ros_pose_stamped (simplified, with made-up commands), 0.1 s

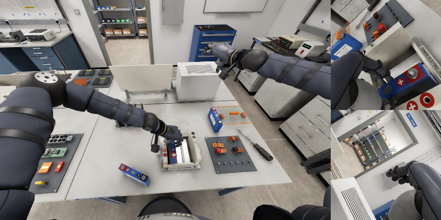R 699 -267 400, 68 -3 -74, 63 53 56, 96, tips 15 -12 123, 21 106 124, 4 106 125, -13 107 122, -28 104 102. L 404 -58 104, 2 1 -100, -4 100 1, 21, tips 15 -28 124, 24 -64 125, 6 -64 125, -10 -43 56, -22 -42 51. Base. Camera 130 -4 675, 67 -4 -74, -5 -100 0
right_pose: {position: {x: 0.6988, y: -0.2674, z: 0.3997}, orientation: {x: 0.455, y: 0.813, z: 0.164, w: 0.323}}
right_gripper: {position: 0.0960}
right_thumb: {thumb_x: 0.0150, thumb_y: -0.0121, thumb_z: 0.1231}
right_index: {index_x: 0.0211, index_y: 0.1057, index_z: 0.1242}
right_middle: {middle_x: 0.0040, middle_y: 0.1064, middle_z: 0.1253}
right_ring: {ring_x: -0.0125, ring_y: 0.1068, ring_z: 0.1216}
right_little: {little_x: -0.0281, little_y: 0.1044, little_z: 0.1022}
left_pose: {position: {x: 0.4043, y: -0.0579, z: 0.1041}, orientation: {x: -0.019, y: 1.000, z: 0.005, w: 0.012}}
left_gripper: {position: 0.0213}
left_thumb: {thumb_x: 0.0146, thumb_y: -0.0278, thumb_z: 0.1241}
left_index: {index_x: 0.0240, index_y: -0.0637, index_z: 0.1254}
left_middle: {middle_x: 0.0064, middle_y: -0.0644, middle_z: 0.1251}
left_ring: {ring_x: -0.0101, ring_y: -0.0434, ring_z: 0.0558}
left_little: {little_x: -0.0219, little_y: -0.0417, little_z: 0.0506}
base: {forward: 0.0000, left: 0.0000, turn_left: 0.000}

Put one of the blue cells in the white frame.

right_pose: {position: {x: 0.6997, y: -0.2778, z: 0.3559}, orientation: {x: 0.614, y: 0.755, z: 0.133, w: 0.186}}
right_thumb: {thumb_x: 0.0149, thumb_y: -0.0120, thumb_z: 0.1231}
right_index: {index_x: 0.0211, index_y: 0.1056, index_z: 0.1243}
right_middle: {middle_x: 0.0039, middle_y: 0.1063, middle_z: 0.1253}
right_ring: {ring_x: -0.0126, ring_y: 0.1067, ring_z: 0.1216}
right_little: {little_x: -0.0282, little_y: 0.1043, little_z: 0.1022}
left_pose: {position: {x: 0.4040, y: -0.0580, z: 0.1045}, orientation: {x: -0.019, y: 1.000, z: 0.005, w: 0.012}}
left_gripper: {position: 0.0063}
left_thumb: {thumb_x: 0.0184, thumb_y: -0.0530, thumb_z: 0.1151}
left_index: {index_x: 0.0217, index_y: -0.0496, index_z: 0.1208}
left_middle: {middle_x: 0.0060, middle_y: -0.0531, middle_z: 0.1208}
left_ring: {ring_x: -0.0103, ring_y: -0.0437, ring_z: 0.0556}
left_little: {little_x: -0.0215, little_y: -0.0417, little_z: 0.0505}
